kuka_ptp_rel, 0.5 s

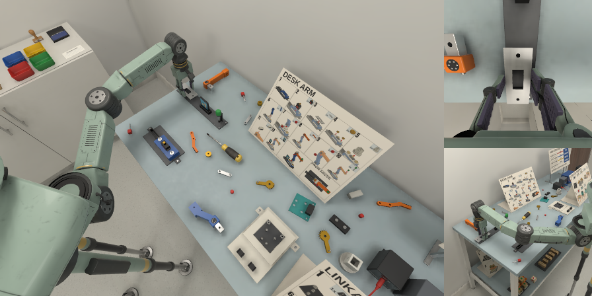R joints -24 100 88 57 83 98 90, 880 -54 30, 0 1 -100, -84 55 0, 47. Torso joints 590. Base. Camera 177 -476 795, 47 18 -86, 27 -96 -5

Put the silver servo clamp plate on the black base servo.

PTP_REL {A1 0.75, A2 3.25, A3 -1.50, A4 -2.17, A5 -1.60, A6 3.28, A7 0.56}
GRIP(37.6)
